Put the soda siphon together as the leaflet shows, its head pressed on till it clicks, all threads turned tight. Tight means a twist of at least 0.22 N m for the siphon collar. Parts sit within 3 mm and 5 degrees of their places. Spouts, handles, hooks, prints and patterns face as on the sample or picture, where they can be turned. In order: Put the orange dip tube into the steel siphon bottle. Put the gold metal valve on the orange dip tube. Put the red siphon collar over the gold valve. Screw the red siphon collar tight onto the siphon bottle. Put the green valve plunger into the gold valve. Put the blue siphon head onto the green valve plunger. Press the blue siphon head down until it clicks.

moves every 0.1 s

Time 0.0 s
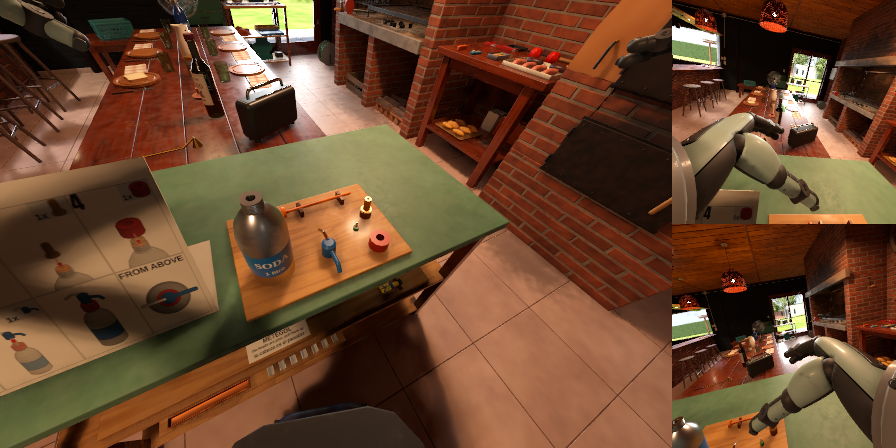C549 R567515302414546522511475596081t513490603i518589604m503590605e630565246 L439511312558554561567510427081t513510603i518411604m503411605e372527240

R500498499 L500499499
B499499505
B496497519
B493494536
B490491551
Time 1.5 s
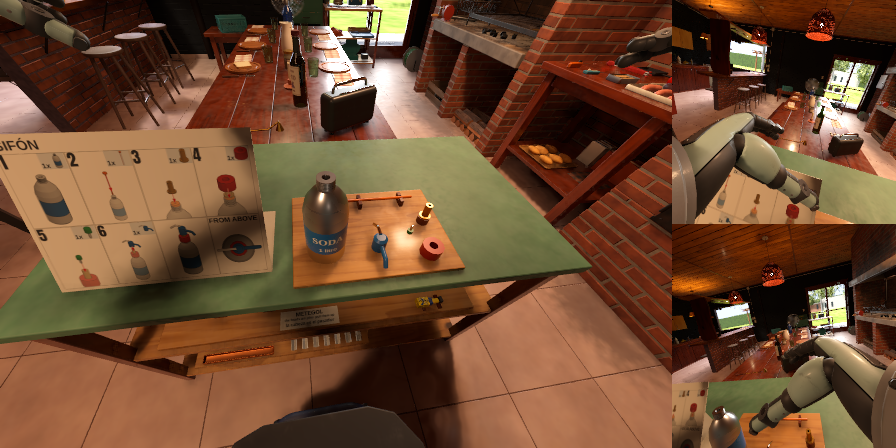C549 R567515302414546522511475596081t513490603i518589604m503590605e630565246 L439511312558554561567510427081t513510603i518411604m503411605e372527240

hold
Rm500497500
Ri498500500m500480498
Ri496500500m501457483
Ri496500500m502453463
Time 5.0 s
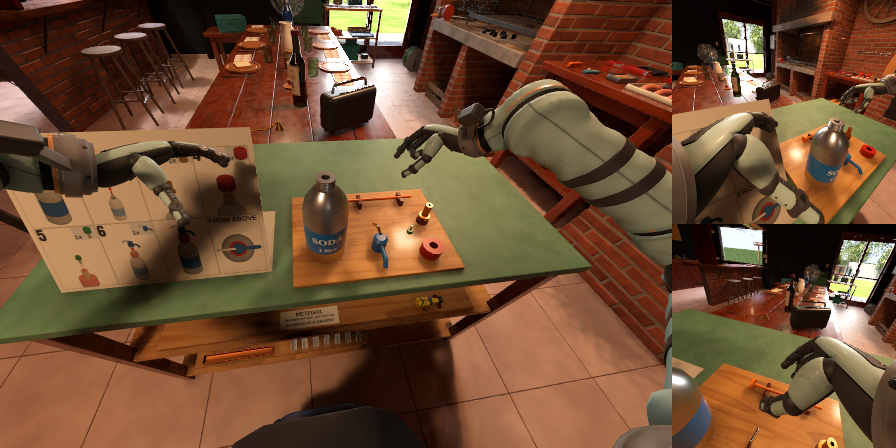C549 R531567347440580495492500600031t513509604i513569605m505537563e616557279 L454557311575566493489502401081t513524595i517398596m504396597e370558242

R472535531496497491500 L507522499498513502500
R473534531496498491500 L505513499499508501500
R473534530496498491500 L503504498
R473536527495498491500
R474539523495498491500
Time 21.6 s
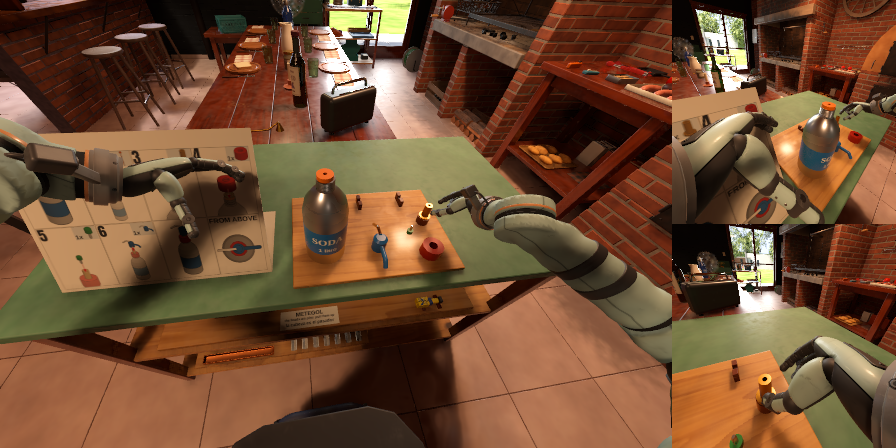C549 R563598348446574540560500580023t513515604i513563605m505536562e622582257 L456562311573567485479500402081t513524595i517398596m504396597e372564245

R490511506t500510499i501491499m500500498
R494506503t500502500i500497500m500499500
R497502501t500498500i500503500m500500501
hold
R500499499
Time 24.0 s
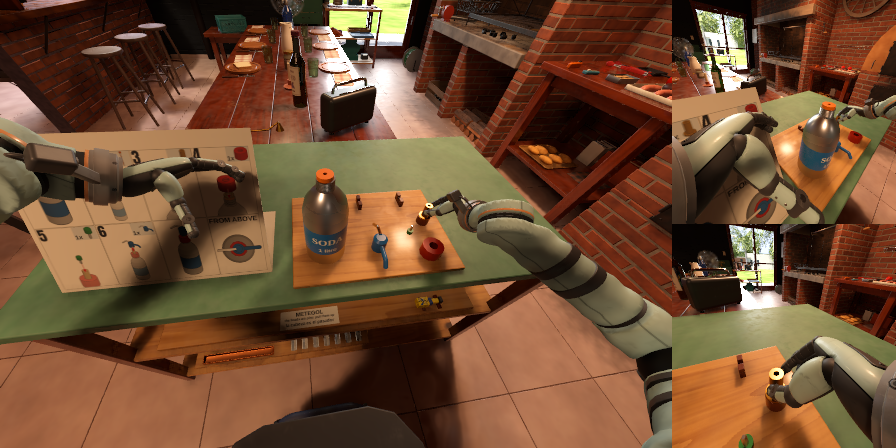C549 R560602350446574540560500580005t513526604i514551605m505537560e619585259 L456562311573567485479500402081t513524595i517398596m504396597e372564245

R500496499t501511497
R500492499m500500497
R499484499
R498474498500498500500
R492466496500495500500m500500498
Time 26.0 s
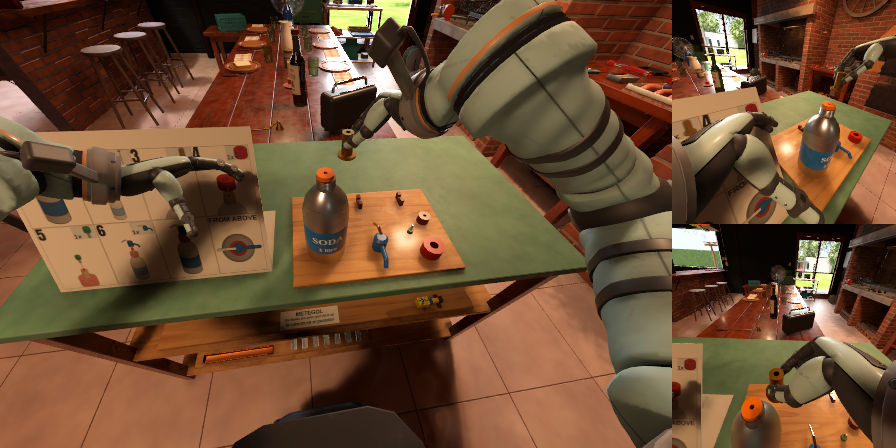C549 R502544328435575514521500598006t513526604i514551605m506538553e592549299 L456562310573567485479500402081t513524595i517398596m504396597e372563245

R470493488500491501500
R486507494500494501500
R498510498
R501505499500499500500t502511497i501490497
hold
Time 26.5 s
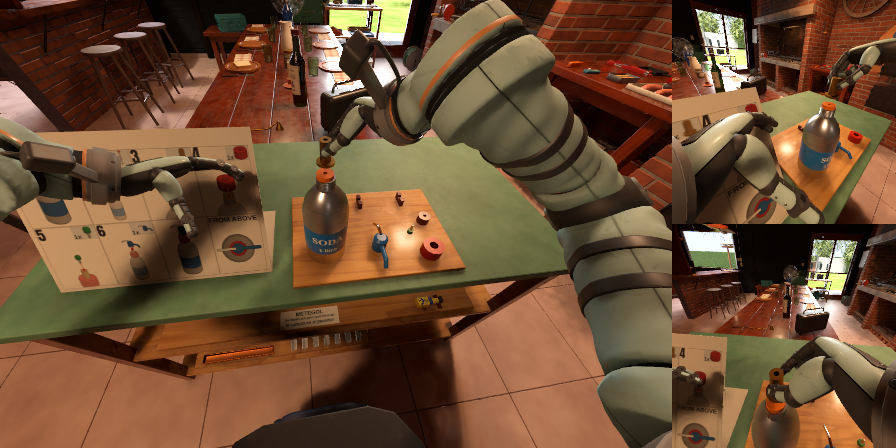C549 R496546326434575508513500599006t513526604i513551605m506538553e586551302 L456562310573567485479500402081t513524595i517398596m504396597e372563245

hold
hold
hold
hold
R502500498501500501500
R502502498
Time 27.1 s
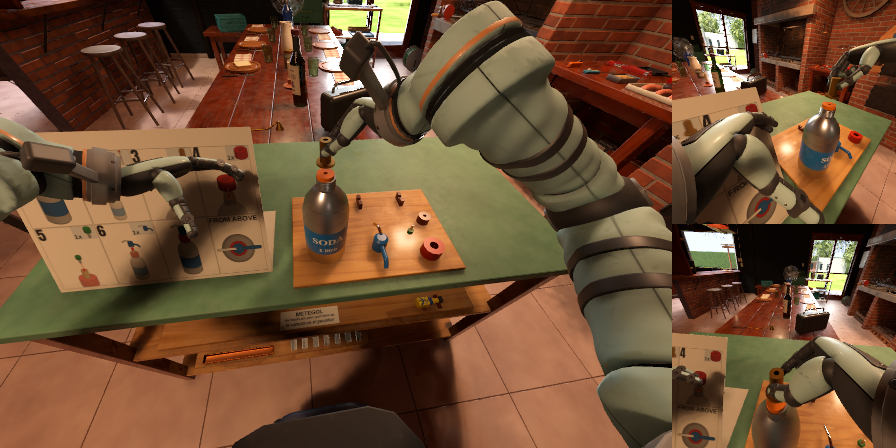C549 R496547326434574509513500599006t514527604i513552605m506538553e586552302 L456562310573566485479500402081t513524595i517398596m504396597e372563245

R501503498501500501500
R500504499
R500505499
R501506499
R501505498
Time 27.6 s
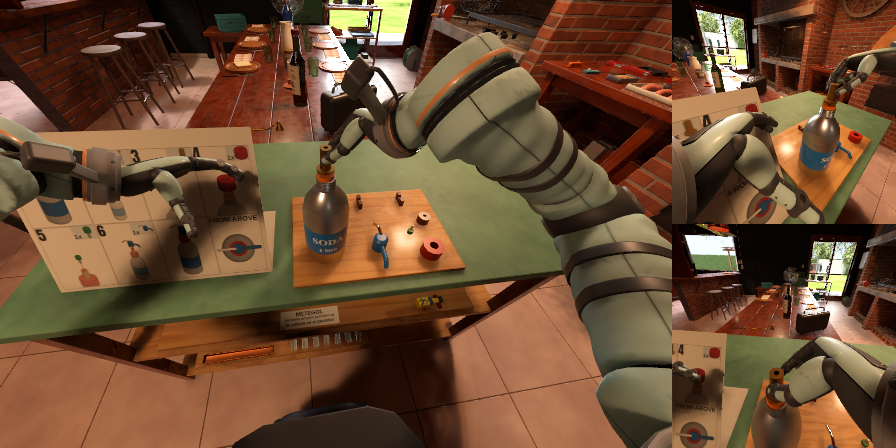C549 R496550326433574509513499599006t514527604i513552605m506538553e587555301 L456562310573566485479500402081t513524595i517398596m504396597e372563245

R501503499
hold
hold
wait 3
Rt501505499i501495499
Rt499500500i500499500
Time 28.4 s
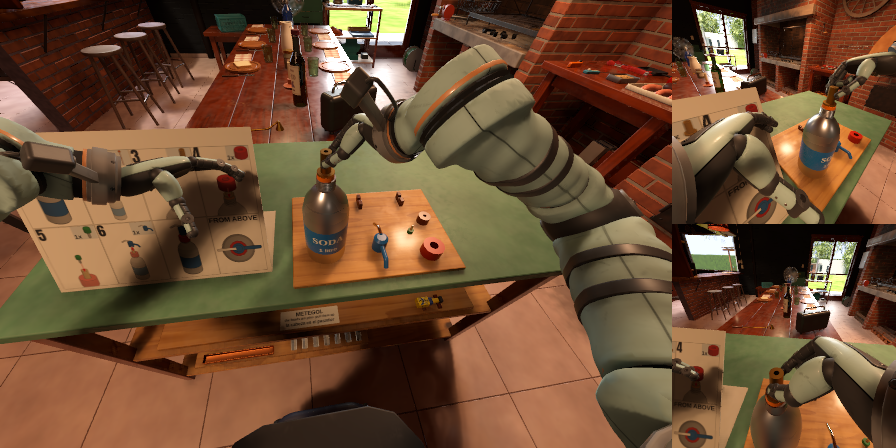C549 R496551326433574509513499599006t514526604i513552605m506538553e587556301 L456562310573566485479500402081t513524595i517398596m504396597e372563245

Rt500499500i500501500
Rt500499500i500502500
Rt500498500i500502500
R500499498t500497500i500503500
Rt500492500i500508500m500498503
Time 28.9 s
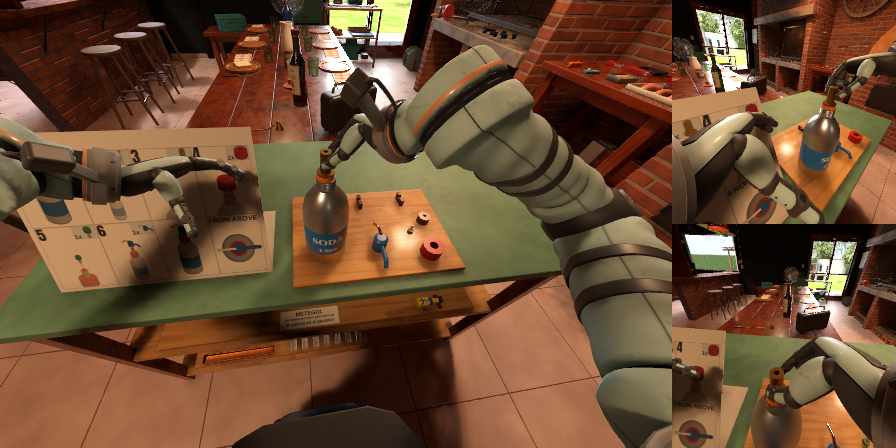C549 R496551326433574509513499599010t513523604i513555605m506538553e587556301 L456562310573566485479500402081t513524595i517398596m504396597e372563245

Rm500500505
Rm500500505
Rm500500505
Ri500501500m500499504
Rm500499504
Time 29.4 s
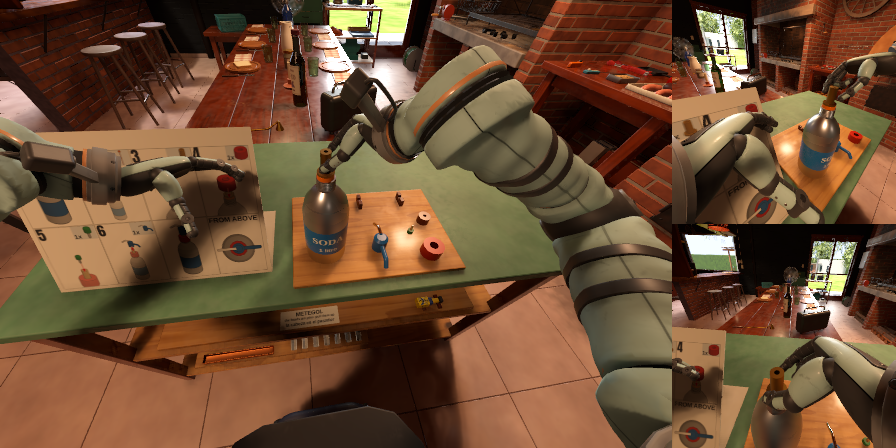C549 R496551326433574509513499599020t513517604i513562605m506537561e587556301 L456562310573566485479500402081t513524595i517398596m504396597e372563245

R503496499
R506492498
R513485497500499499500
R523477496501498497500e515487493
R531479496501495493500e520489489
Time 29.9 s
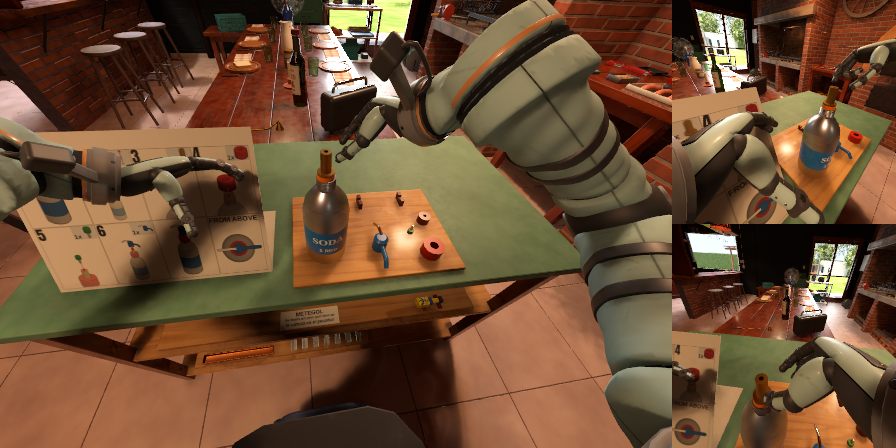C549 R503544325436576508511498599020t513516604i513562605m506536562e592552299 L456562310573566485479500402081t513524595i517398596m504396597e372563245

R537492496501492489500e524496485
R539508497502491487500
R537523499502492487500
R535531501501492487500
R535534500501492487500e522526477
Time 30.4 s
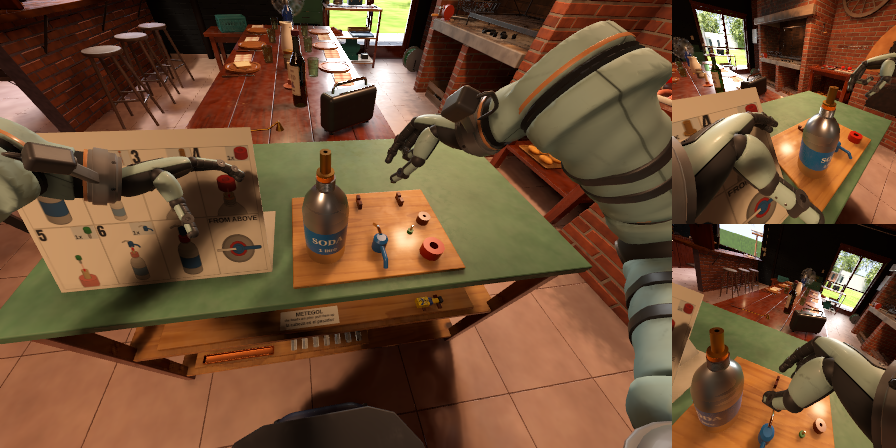C549 R524555324454589502494495600020t513516604i513562605m506536562e606556289 L456562310573566485479500402081t513524595i517398596m504396597e372564245

R535534499501492488500e519527476
R534534500501492488500e518526475
R534534500502492487500e516524475
R534534499502492487500e513524475
R533535499501492488500
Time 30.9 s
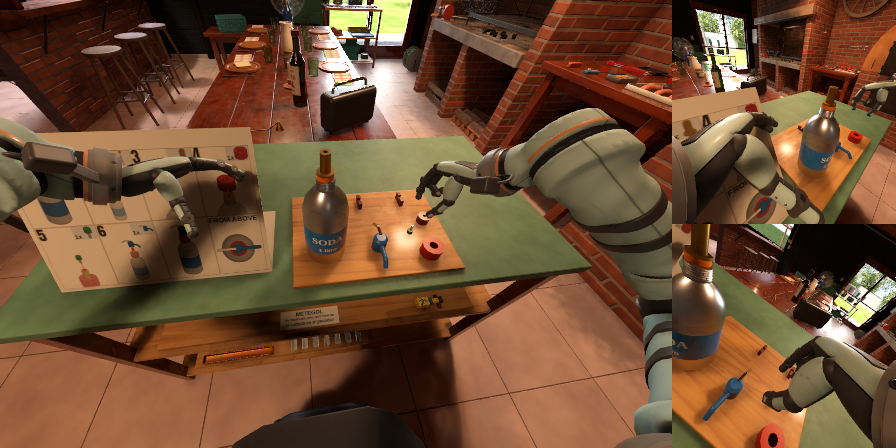C549 R543575325475597499477495597020t513516604i513562605m506536562e616570274 L456562310573566485479500402081t513524595i517398596m504396597e372564245

R533534500501492488500
R531536500502492487500
R527539499502492487500e500527479
R519535499501493488500e496526484
R509527499501495491500e495518491
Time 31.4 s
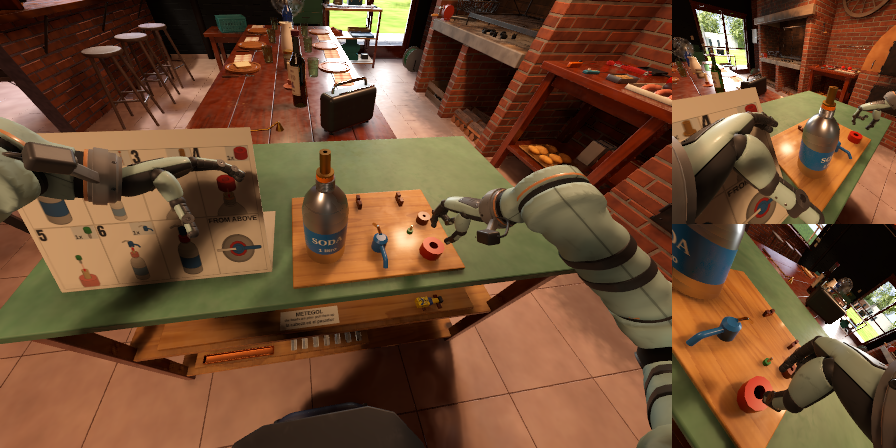C549 R558595325497600500463499593020t513516604i513562605m506536562e619584261 L456562311573567485479500402081t513524595i517398596m504396597e372564245

R503517499501497495500e496511496
R500507499500498498500
hold
hold
hold
Rt499499500i500502500
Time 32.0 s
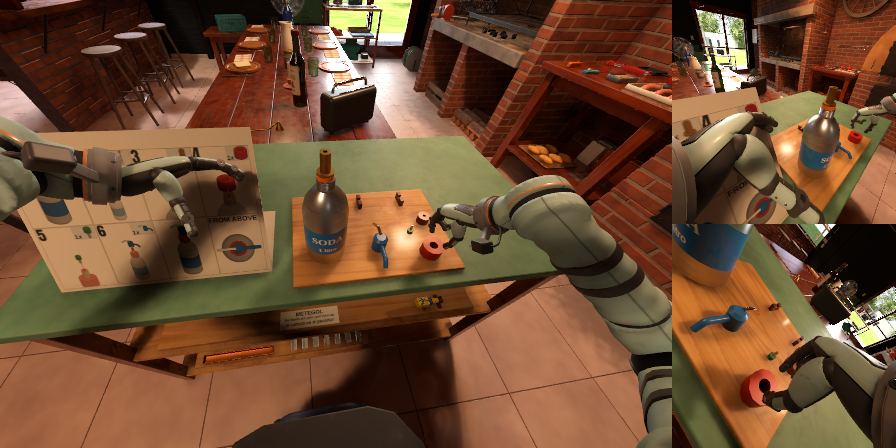C549 R558598325500600500460500592020t513516604i513562605m506536562e618586260 L456562310573567485479500402081t513524595i517398596m504396597e372564245

Rt499493501i501508501m499501510
Rt499484501i503517501m498509527
Rt500478499i505520499m499534539
Rt500480498i505518498m500550531
Ri504511498m502540515
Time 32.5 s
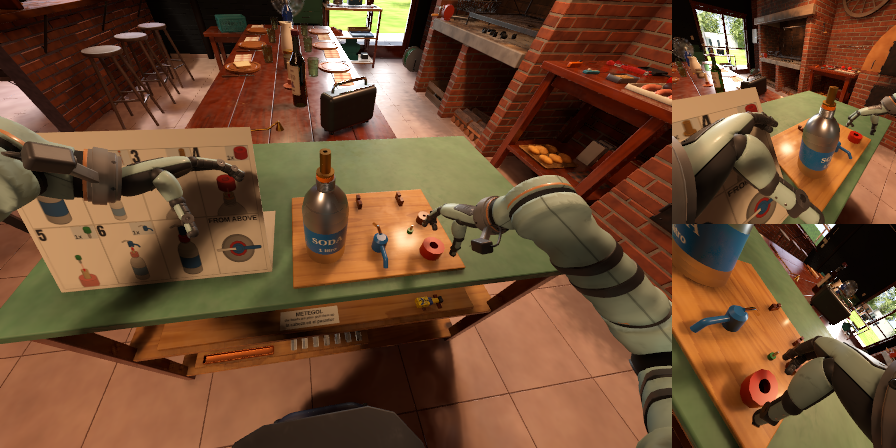C549 R558598325500600500460500592074t512493604i518587605m504574605e618586260 L456562310573567485479500402081t513524595i517398596m504396597e372564245

Rm502525503
Rm501510500
hold
R500502499t500509501i501495501m500493499
R500509499t500510501i500489501m500490499
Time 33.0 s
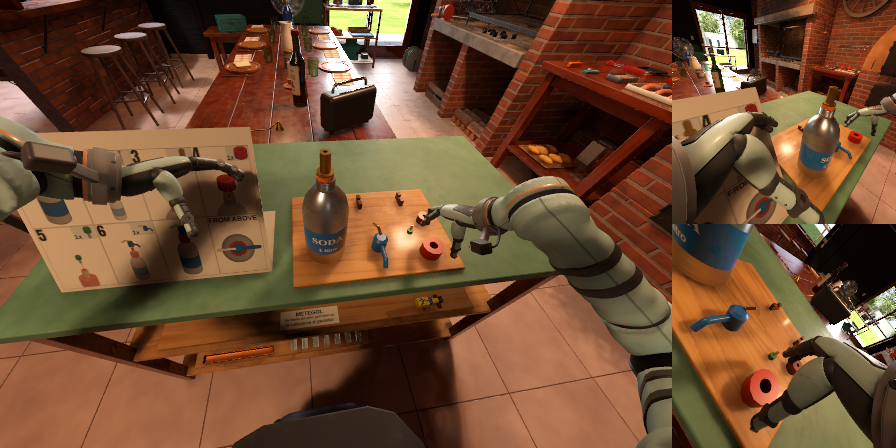C549 R558599325500600500460500592078t512494604i520586605m505585605e618586260 L456562310573567485479500402081t513524595i517398596m504396597e372564245

R501515499t500505501i500496501m500497500
R501518499501501499500t500501500i500499500m500499500
R500515499t500501500i500501500m500499500
R500510499500500500500t500506501i500497500m500495500
R500506499t500501500i500499500m500498500e495508498
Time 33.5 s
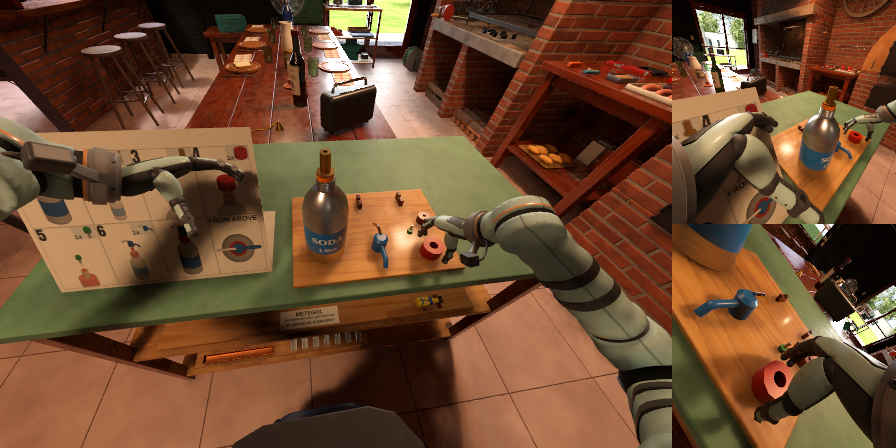C549 R558608325500600500461500592067t512501605i520581606m505580605e616592256 L456562310573567485479500402081t513524595i517398596m504396597e372564245

Rt500501500i500501500
Rt500505500i500499500m500498500
Rt500499500i500501500m500499500
Rt500503500i500498500m500497500
Rt500497499i500498499m500501500
Rm500501500
Ri500499500m500501500
Rt500499500
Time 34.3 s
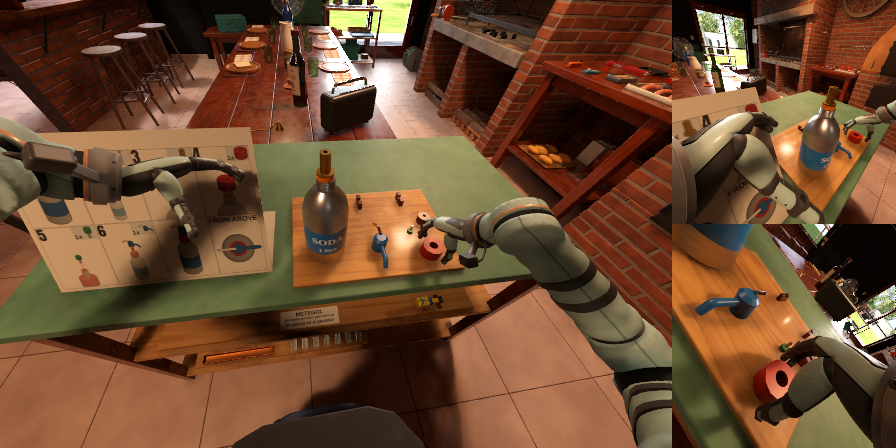C549 R558608325500600500461500592066t512500604i520579605m505579605e616593256 L456562310573567485479500402081t513524595i517398596m504396597e372564245

Rt500507500i500493500m500494500
Rt500513500i500488500m500489500
Rt500513500i500489500m500488500
Rt500512500i500488500m500488500
Rt500502500i500499500m500499500
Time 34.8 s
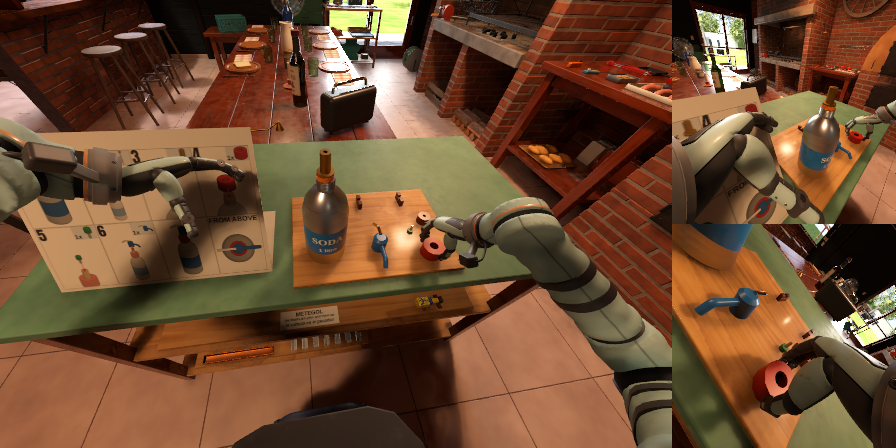C549 R558608325500600500461500592044t512510605i520567606m505567606e616593256 L456562310573567485479500402081t513524595i517398596m504396597e372564245

Rt501511499i500496500m500497499
Rt502521497i499493499m500494498
Rt502523495i499490498m500491497
Rt502524495i499486498m500488497
hold
R500496499
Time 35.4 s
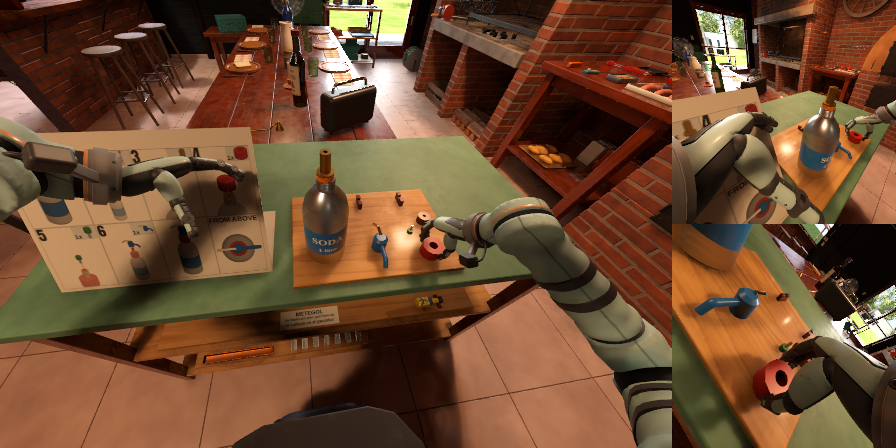C549 R558608325500600500461500592042t513513605i520567605m506567605e616593256 L456562310573567485479500402081t513524595i517398596m504396597e372564245

R500492499
R498483499500498500500
R496472499500494500500
R490463499500490500500e503477522
R480457499500487500500e498474530
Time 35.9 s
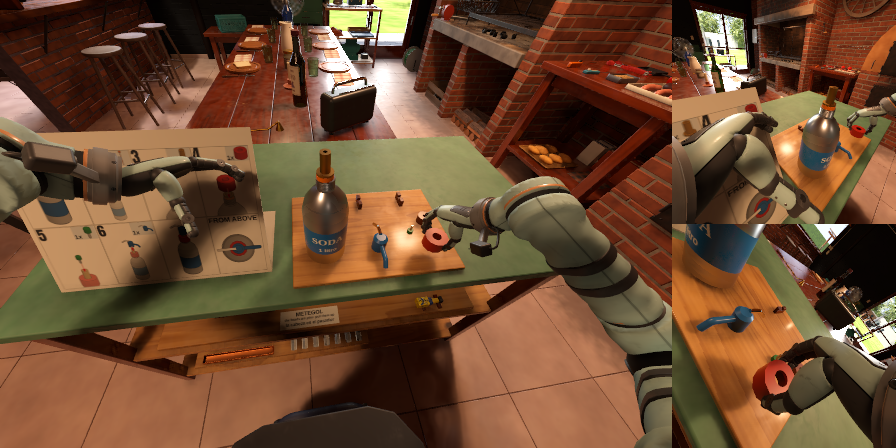C549 R556597325500600500453500588042t513512605i521567605m506567605e618585262 L456562310573567485479500402081t513524595i517398596m504396597e372564245

R472456500500486500500e493471535
R467457500500486500500e488472538
R464459500500485501500
R463461500500485501500
R463460500500486500500
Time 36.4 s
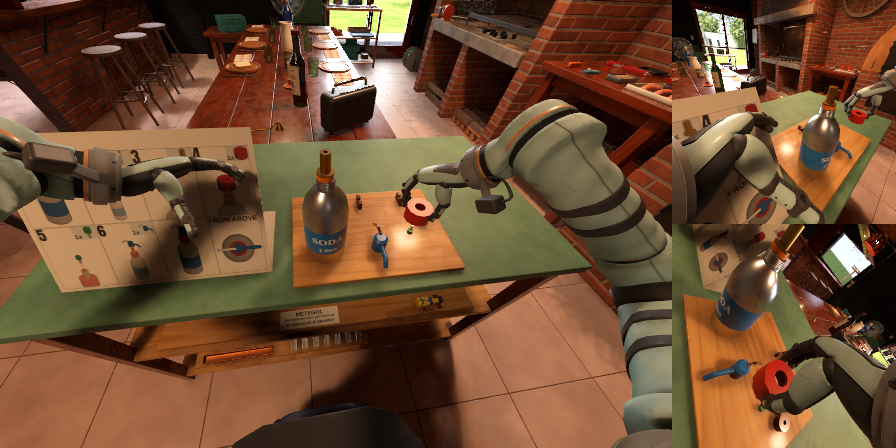C549 R539575325501600500431500573042t512512605i521567605m506567605e611569281 L456562310573567485479500402081t513524595i517398596m504396597e372564245

R462460499500486500500e470477536
R462460499500486501500
R463461500500486501500
R463461500500486501500
R463460499500486501500e461477524
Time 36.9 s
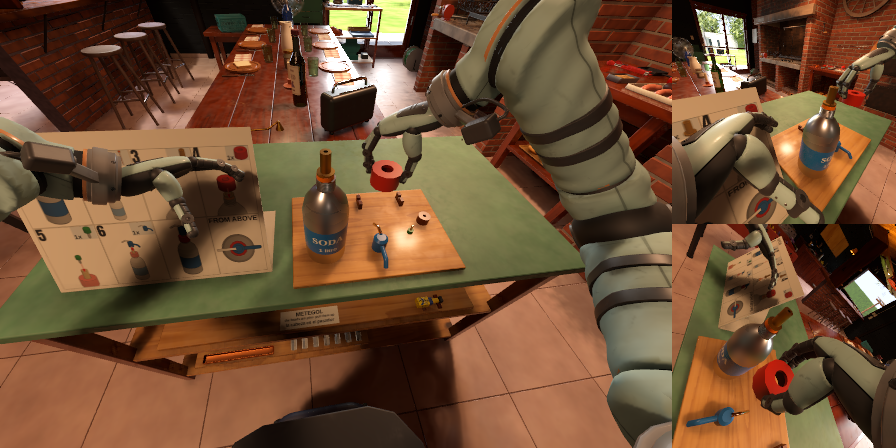C549 R518554326501600500415501552042t512512605i521567605m506567605e594554298 L456562310573567485479500402081t513524595i517398596m504396597e372563245

R464461499501486501500e458477521
R463461499501486501500e458476517
R464467499500485501500e459479513
R467477499500484500500e460487510
R476491499501486501500
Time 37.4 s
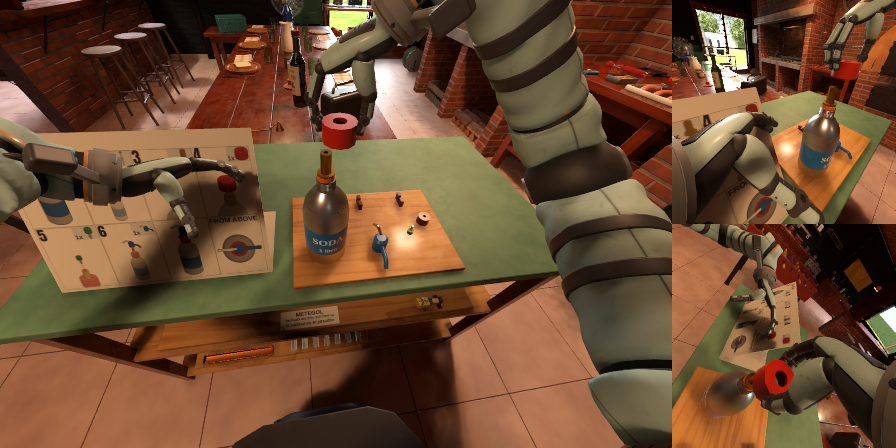C549 R498537326501600500403501526042t512512605i521567605m506567605e572542307 L456562310573567485479500402081t513524595i517398596m504396597e372564245

R488506499501490501500
R497511499
R501506499500498501500 L502498499500500501500
hold
Rt503524495
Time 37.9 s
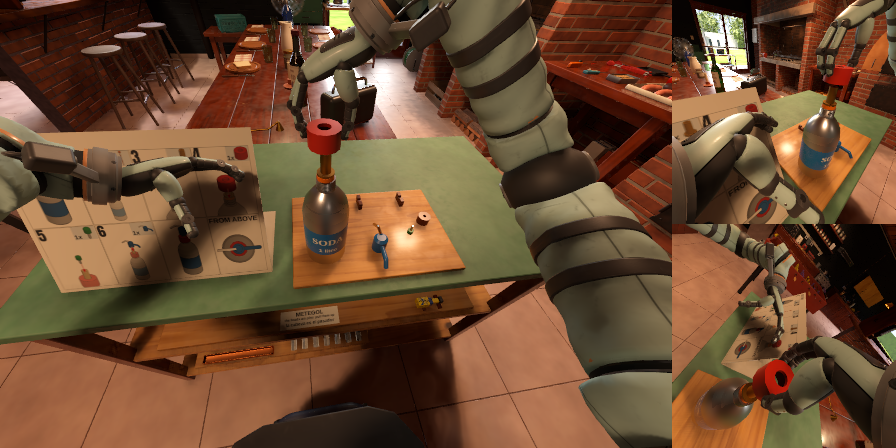C549 R495540326500600500401500516042t512512605i521567605m506567605e568545307 L456562310573567485479500402081t513524595i517398596m504396597e372563245

R501498499
hold
hold
hold
hold
hold
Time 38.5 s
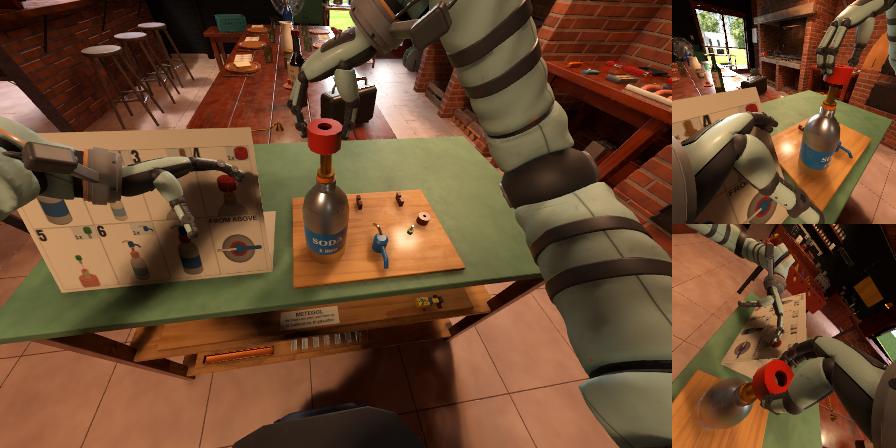C549 R495540326500600500401500516042t513512605i521567605m506567605e568545307 L456562310573567485479500402081t513524595i517398596m504396597e372563245

hold
R502499499
hold
hold
hold
R501499499 L508507506499498496500
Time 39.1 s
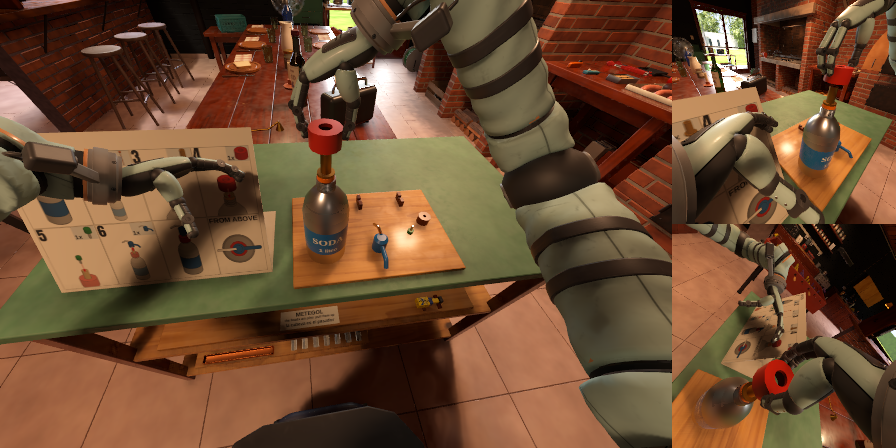C549 R495540326500600500401500516042t513512605i521567605m506567605e568545307 L457562311573566485480500402081t513524595i517398596m504396597e372563245

R502500499 L516516513499497491500
R502503500 L522523520498496487500
R501505500 L527529525498494484500
R501506499 L530532527498494483500
R501507498 L533531524498494483500
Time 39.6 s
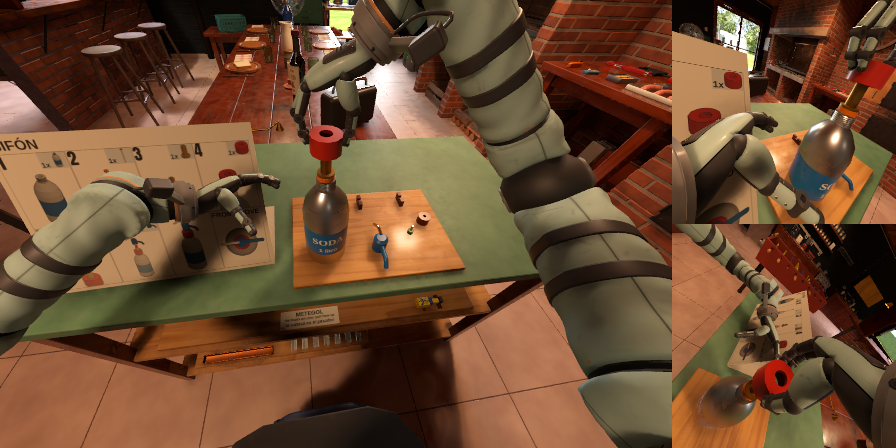C549 R495543326500600500401500516042t513512605i521567605m506567605e569547307 L471577324589543489488501401081t513524595i517398596m504397597e382582251

R501509498 L539527515498494486500e537544508
R501511499 L544521505498495489500e537538507
R501513499 L542515499499497494500e533528507
R501514498 L536510496
R501515498 L525506496
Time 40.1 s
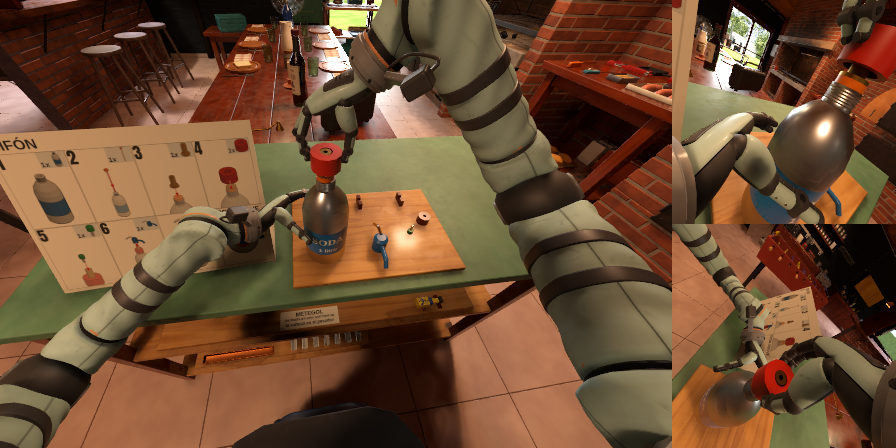C549 R495550326500600500401500516042t513512605i521567605m506567605e570553307 L491586326595531493493499400081t513524595i517398596m504397597e400600255

R501515498 L514503498
R500511499 L506500499
R500507499
L500499499
hold
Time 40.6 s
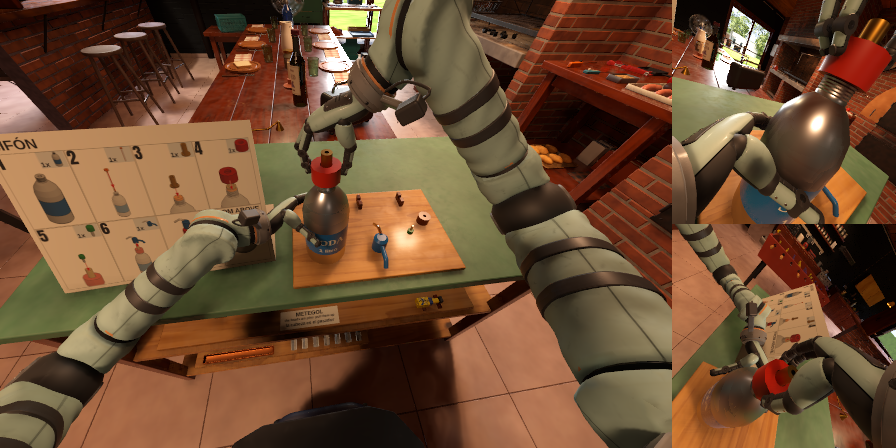C549 R495555326500600500401500516042t513512605i521567606m505567605e571558306 L494587326595531494494500400081t513524595i517398596m504397597e403602256

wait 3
Rt502523495i497487498m500490499 Lt500498502i500505504m500506504
Lt500492505i500510507m500512507
Rt502521495m500491498 Lt500491506i500512508m500513507
Lt500491505i500514506m500513504
Ri499488498 Li500514503m500512502
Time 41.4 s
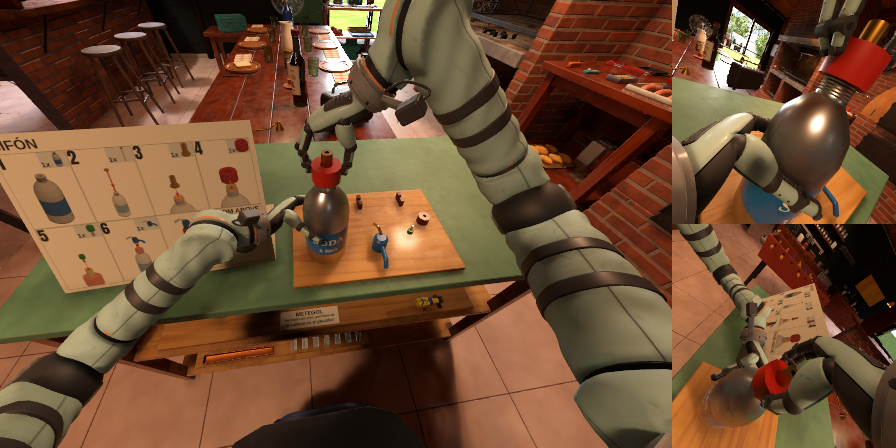C549 R495555326500600500401500516042t513512604i520567605m505567605e571558306 L494587326595531494494500400081t513516601i517408603m504410604e403602256

Rt501521496 Lt500497502i500503502m500505501
Lt500500499i500505502m500498500
Lt500492501i500507502m500500501
Lt501485503i500513503m500503500
Li500512503
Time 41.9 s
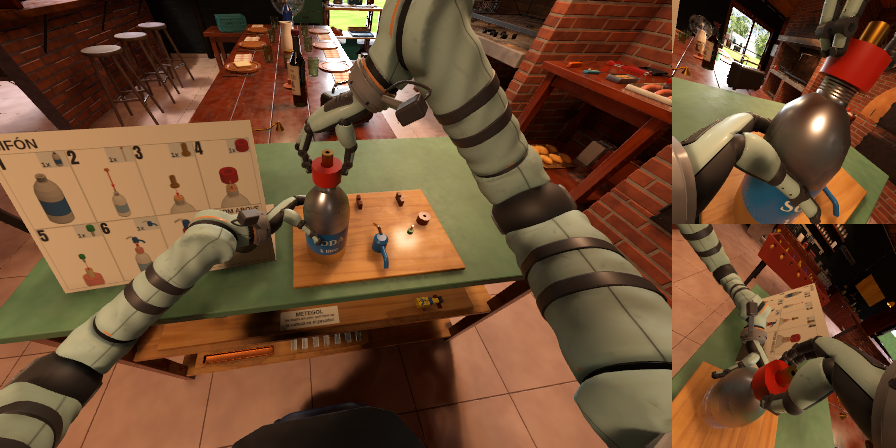C549 R496555326500600500401500516042t513512605i520567605m505566605e571558306 L494587326595531494494500400081t512518598i517410604m504411605e403602256

R500499499500505500500 Lt502484505
R500499499500515500500e502500499 Lt502485504m500505501
R501499499500527499500 Lt501485503i500519503m500512501
R501499498500538499500e510484499 Lt501485503
R501499498501545500500t501521496m500493499
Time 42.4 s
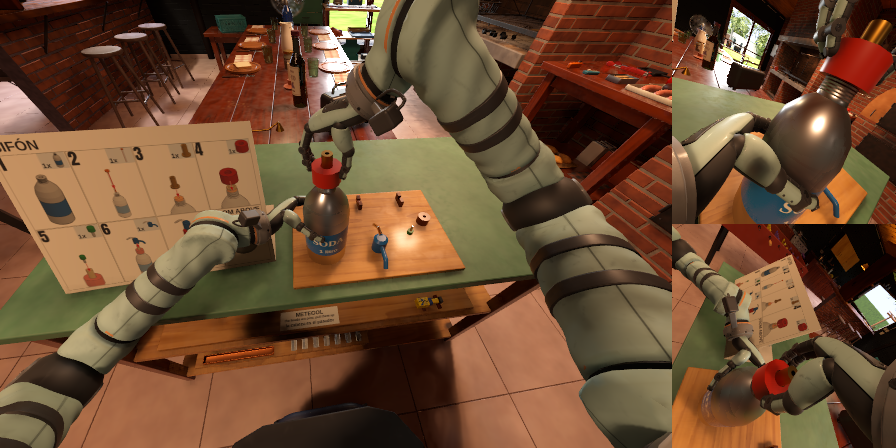C549 R495556326501600500415501552042t513512605i520567605m505566605e574554306 L494588326595531494494500400081t513511602i518414605m504414605e403602256

R500499499501548500500e504465500
R500499498500548500500 Lt501483503i499515502
R500499498500548500500e489452498
R500499499500548501500
R500499499500549501500
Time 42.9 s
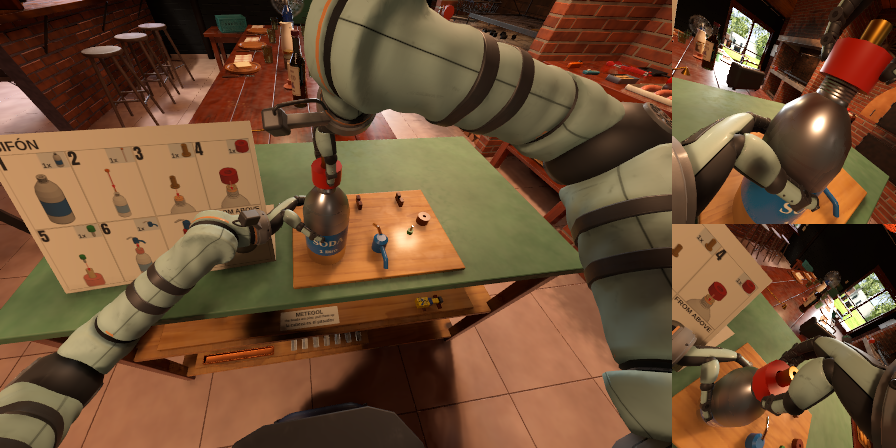C549 R495556326501600500488500599042t512512604i520566605m505566605e571528304 L494587326595531494494500400081t513511602i517414604m504414605e403602256

R500499499500549500500
R499500498500548500500e460440477
R500499499500543500500e459444471
R501499499501535500500e463460473
R501498500501523500500t504521496m500492499
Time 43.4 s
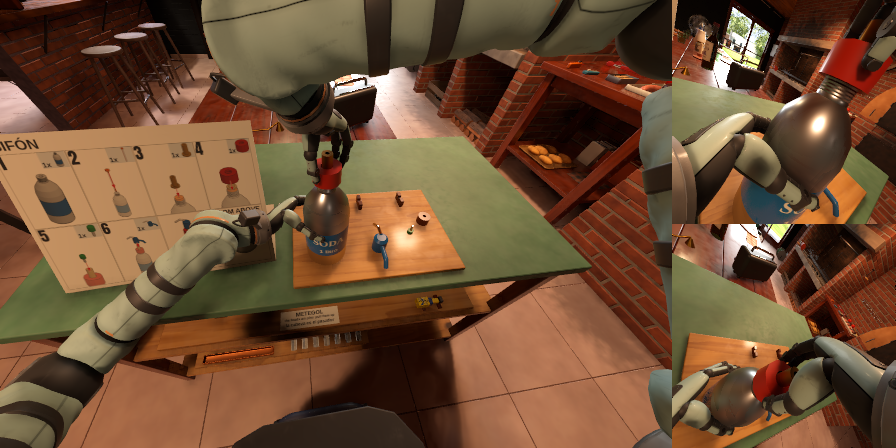C549 R495556325500600500565500576042t511512604i520567605m505567605e552498292 L494587326595531494493500400081t513511602i517414604m504414605e403602256

R501498500500510500500 L500498499500500500500
hold
L501498498
hold
R500499499500499500500t502511499i499495500m500496500e499500500
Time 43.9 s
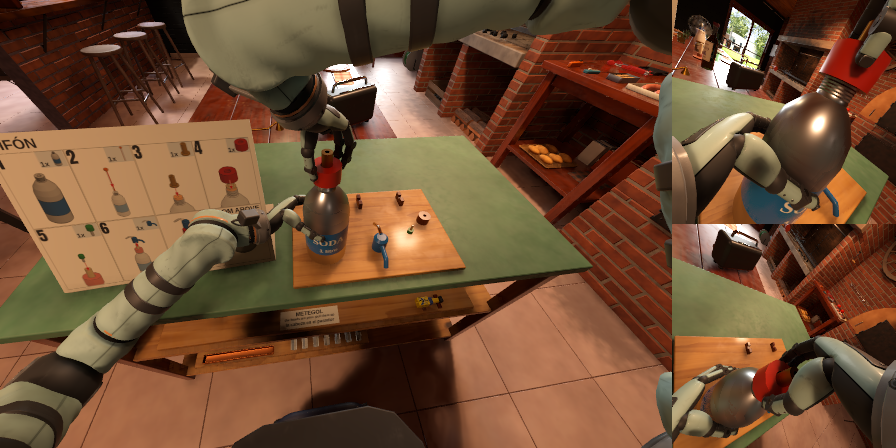C550 R495555325500600500572500570042t511512604i520566605m505567606e549496290 L494587326595531494493500400081t513511602i517414604m504414605e403602256

R500499499500497500500t499500500i500499500m500499500e501498499
R501499499500493501500t500499500i500501500m500501500e505499500
R501499499500488501500t500499500i500501500m500502500
R501499499500480500500t500499500i500502500m500503500
R501499499500471500500t500498500i500503500m500503500
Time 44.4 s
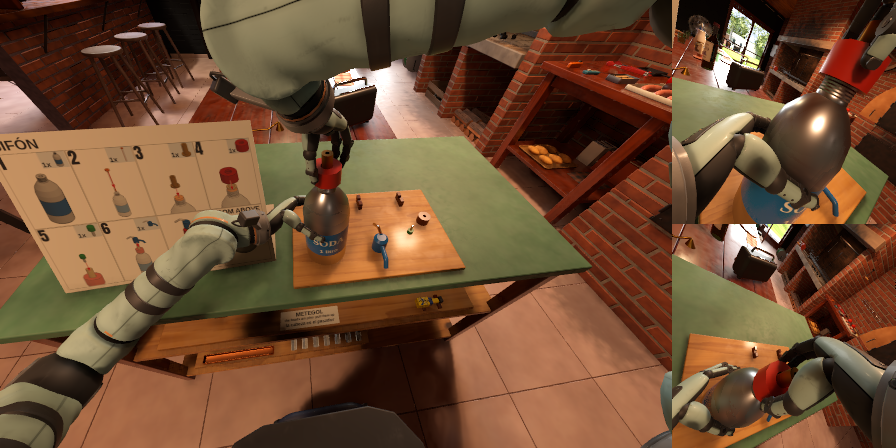C549 R495556326500600500556500583047t512509605i520569605m505569606e554497290 L494587326595531494493500400081t513511603i517414604m503414605e403602256

R501500499500462500500t500494500i500506500m500505500
R501499499500454501500t501495500i500504500
R501499499500450501500t501497500e546547519
R502499499500449500500t501500500
R502499500500449500500 Lt500485502m500512501
